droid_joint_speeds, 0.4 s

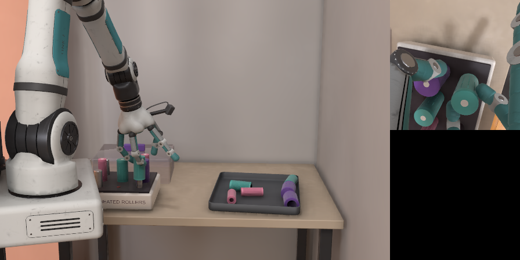R joints -59 7 128 -16 31 -134, 326 376 143, 25 14 -96, -86 -42 -29, 48, tips 0 -28 145, 98 -32 142, 22 25 146, -22 26 146, -101 -32 139. Torso joints 633. Base. Camera 84 -1135 554, 24 95 -22, 97 -25 0

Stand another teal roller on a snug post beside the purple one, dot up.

[0.00, 0.11, 0.03, -0.08, -0.14, 0.09, 0.79, 0.000, 0.000, 0.000, 0.000, 0.000, 0.000, 0.000, 0.000, 0.000, 0.000, 0.000, 0.000, 0.000, 0.000, 0.000, 0.000, 0.000, 0.000, 0.000]
